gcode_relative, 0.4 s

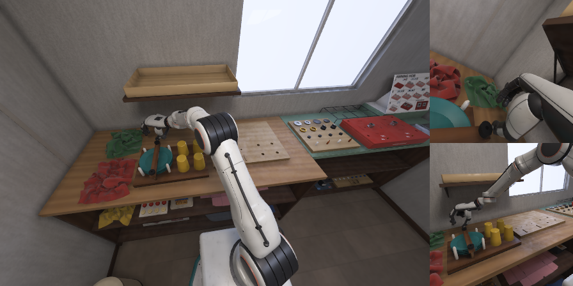R 760 448 977, 22 38 -90, 45 77 44, 46, tips 18 32 176, 34 100 178, 9 100 178, -14 58 94, -30 55 85. Base. Head -8 45. Camera 23 147 1590, 70 -10 -70, -14 -99 0

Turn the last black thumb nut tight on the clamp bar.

G91 G1 X-1.7 Y-9.8 Z0.3 A0.0 B0.0 C0.0 S56.6
M100 (thumb) 3.4 0.1 0.0
